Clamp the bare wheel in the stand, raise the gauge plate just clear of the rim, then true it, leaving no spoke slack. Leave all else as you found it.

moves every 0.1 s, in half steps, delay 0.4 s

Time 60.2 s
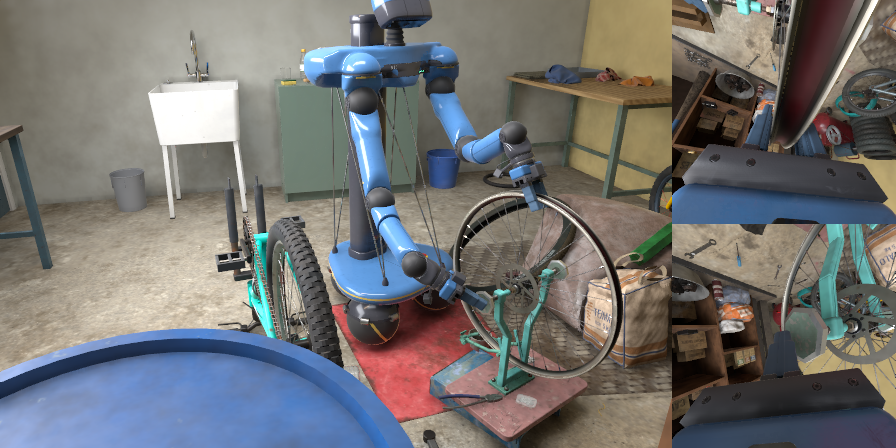C522 R606698568585546474529500596000e538645655 L649633597530585456584499555033e620612695

R485506544
R488488539
R491474532
R498464520
R508460507
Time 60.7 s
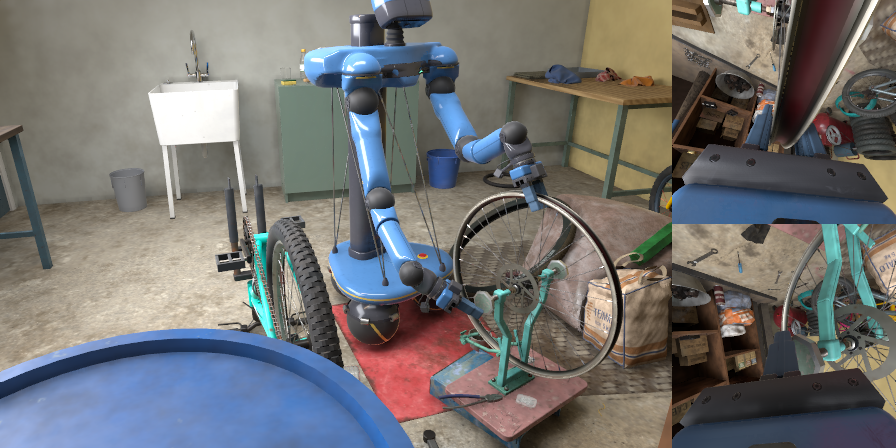C522 R603705573584547473530500595000e535649662 L649633596530585456584499555033e620612695

R517464491
R525470480
R530484471
R530498471
R521504482
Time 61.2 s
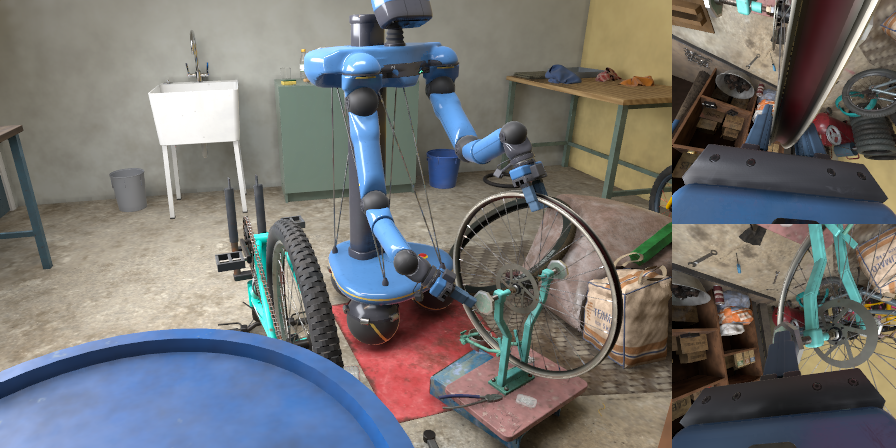C522 R601698577584547474530500595000e534652667 L649633596530585456584499555033e620612695

hold
hold
hold
R515514494
R518530487
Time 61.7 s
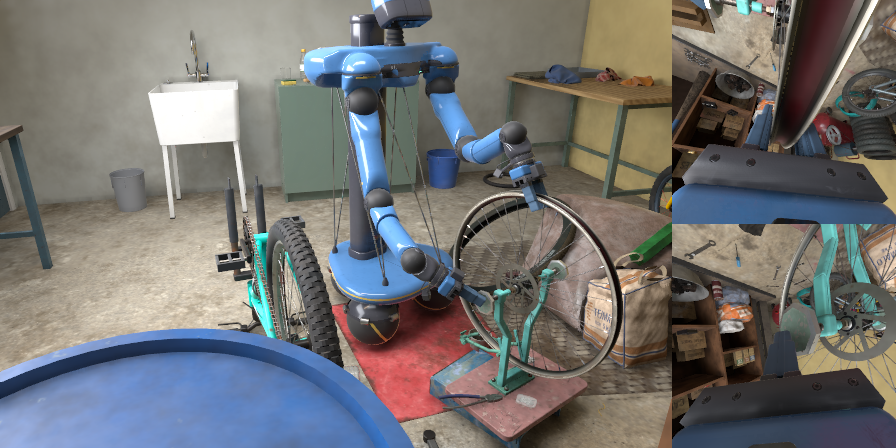C522 R605695571584547474529500596000e536648660 L649633597530585456584499555033e620612695

R515544494
R508548507
R499544522
R490536534
R486522542
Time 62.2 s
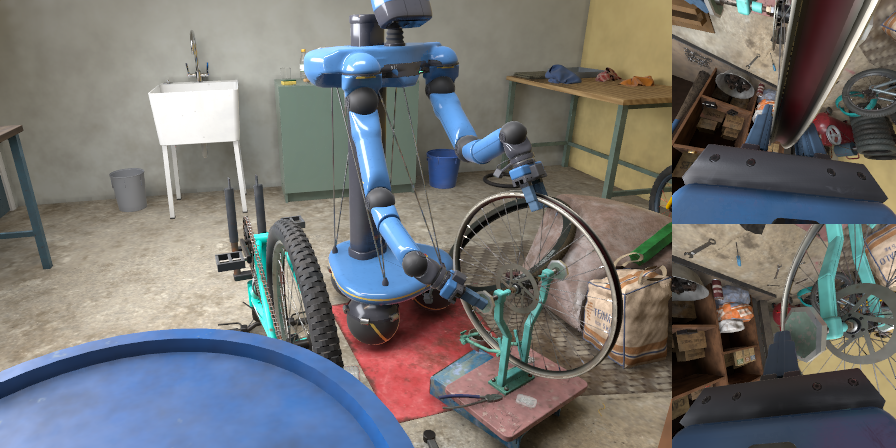C522 R607698568585546474529500596000e538645656 L649633597530585456584499555033e620612695

R486506542
R488488539
R490476534
R498466520
R507462508
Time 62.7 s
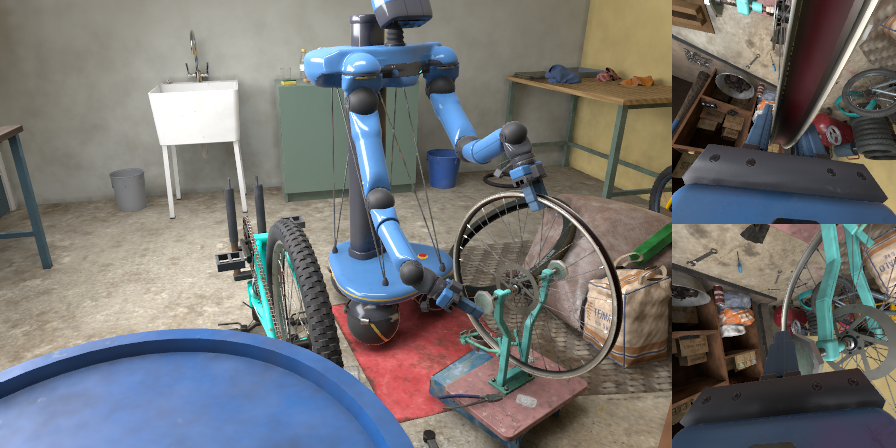C522 R603705574584546473530501595000e535649662 L649633596529585456584499555033e620612695

R516464493
R525470480
R530484471
R531502469
R529520473
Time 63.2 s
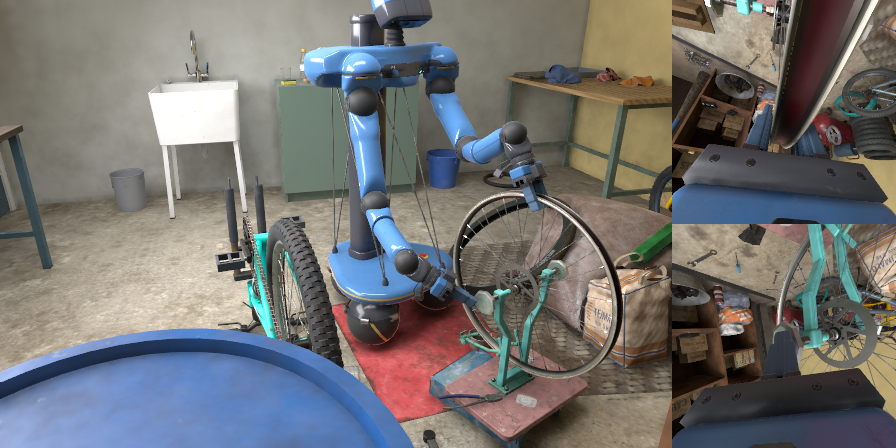C522 R601698578584547474530500595000e534652668 L649633596529585456584499555033e620612695

R524532481
R516542493
R508548507
R499544522
R490536534
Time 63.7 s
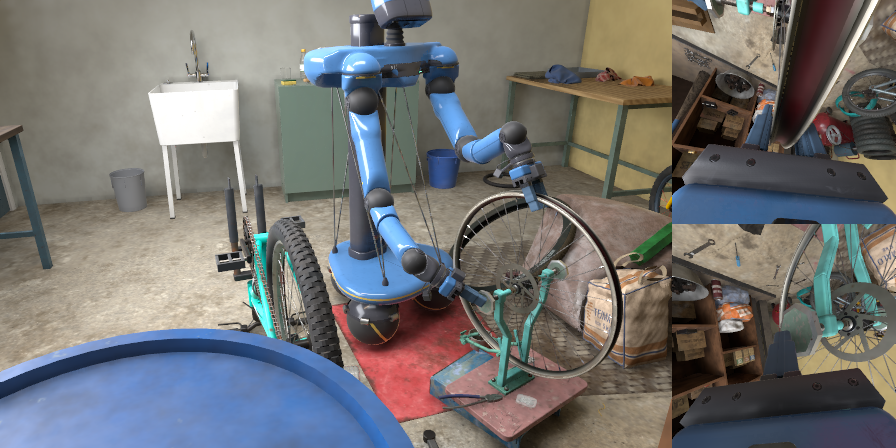C522 R607697570585546474529500596000e538646657 L649633597530585456584499555033e620612695

R486522542
R485506544
R488488539
R491476532
R500466521
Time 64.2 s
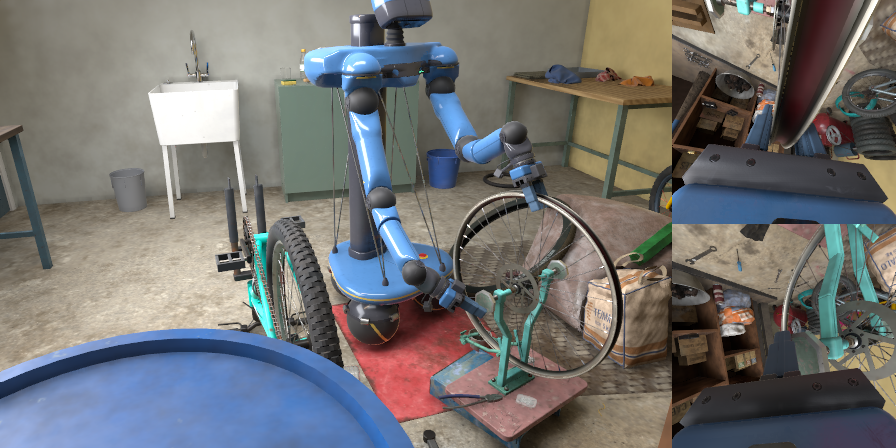C522 R605705572584546473530500595000e536648660 L649633596529585456584499555033e620612695

R507460508
R516462493
R525470480
R530486471
R531502469
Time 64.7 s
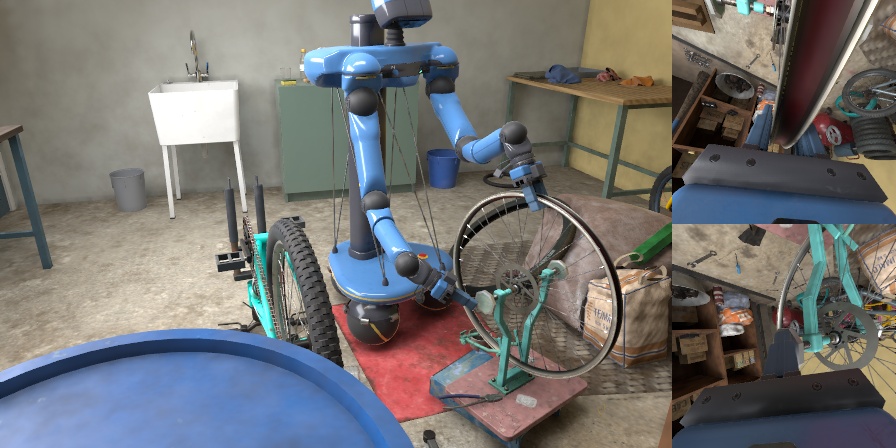C522 R601700578584547473530500595000e534653669 L649633596529585456584499555033e620612695

R528520474
R524532481
R516544493
R508548507
R499544522
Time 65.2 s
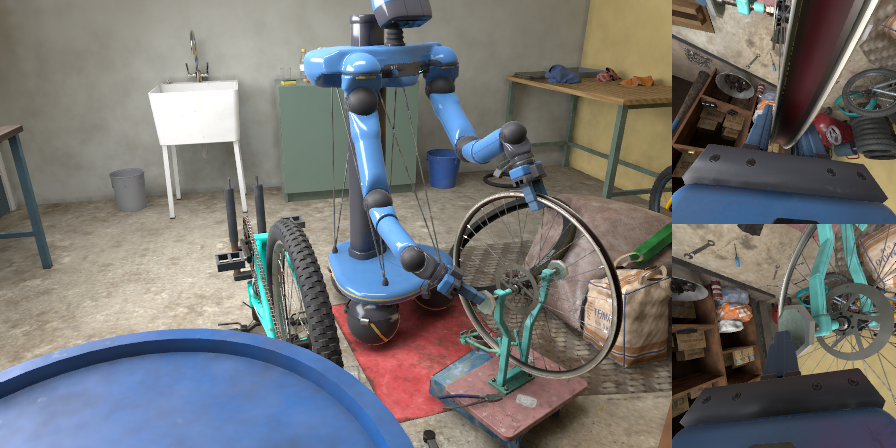C522 R606695571585547474529500596000e537648660 L649633597530585456584499555033e620612695

R490536534
R486522542
R485506544
R488488539
R491476532
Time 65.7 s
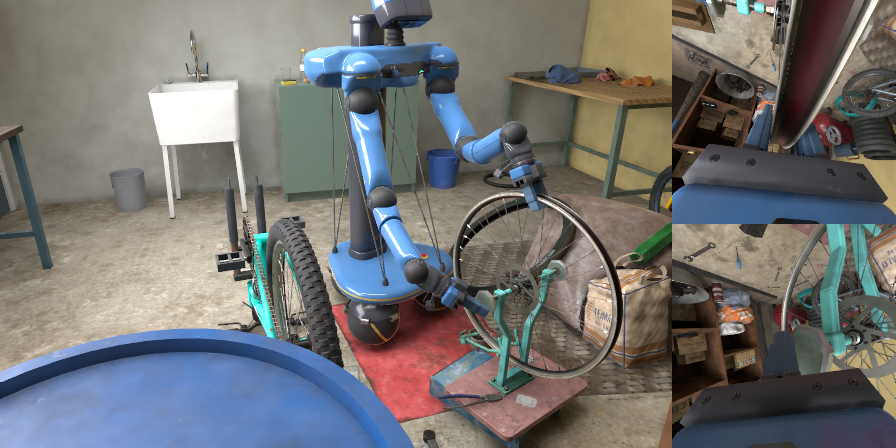C522 R607704571585546473530500595000e538646658 L649633596529585456584499555033e620612695

R500466521
R507458508
R517454494
R525462480
R531478469
